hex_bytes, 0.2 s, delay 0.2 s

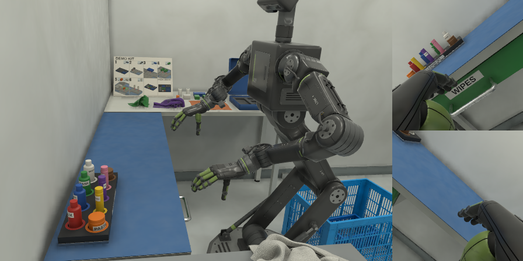R -23 463 1373, -25 96 -8, -92 -27 -30, 96, tips 15 -12 123, 21 106 124, 3 106 125, -13 107 122, -28 103 103. L 71 543 970, -41 91 -7, 90 42 15, 96, tips 15 12 123, 21 -105 124, 4 -106 126, -13 -107 122, -27 -101 104. Base. Camera 1321, 2 32 95, 100 -5 0

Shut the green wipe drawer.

8008008008008008000008008008008008008008008008008008008008008008007F48237E2800800800000800800800800800800800800800800800800800800800800800800
